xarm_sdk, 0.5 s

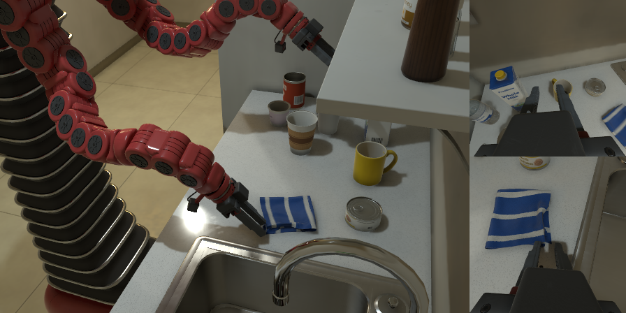R 712 -256 933, 56 21 -80, 25 -97 -7, 24. L 825 97 1199, 80 -10 -59, -13 -99 0, 30. Camera 931 -994 1703, -28 76 -59, 95 32 -4
right.set_servo_cartesian([712.4, -255.6, 933.1, -174.9, -36.1, 11.5])
right.set_gripper_position(258)
left.set_servo_cartesian([825.4, 96.9, 1198.9, 179.9, -54.1, -7.1])
left.set_gripper_position(319)

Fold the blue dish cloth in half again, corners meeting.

right.set_servo_cartesian([726.9, -252.7, 923.9, -174.6, -36.2, 11.5])
left.set_servo_cartesian([825.4, 96.7, 1198.9, 179.9, -54.1, -7.1])
